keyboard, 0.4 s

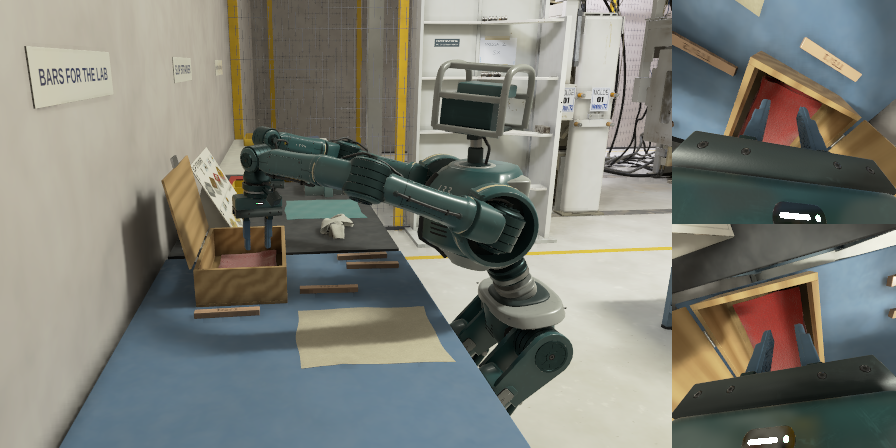R -210 405 1555, -7 100 0, 99 7 10, 30. L -191 416 1286, -4 100 3, -93 -3 -36, 38. Base. Camera 563, 0 28 96, 100 0 0

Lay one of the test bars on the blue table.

L> a14 f17 s45 i4 q25 l4 z4
